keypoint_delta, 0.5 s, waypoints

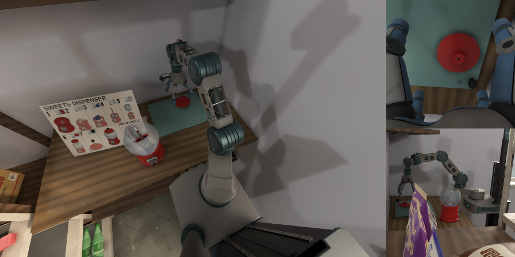R -91 581 680, 0 100 -2, 32 2 95, 160, tips 0 -94 157, 93 0 157, 0 93 157, -93 0 158. Base. Camera 705, 0 83 56, 100 0 0

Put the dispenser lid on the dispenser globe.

R510518527500504504498498505t500499500i500500500m500500500r500500500 B500500500
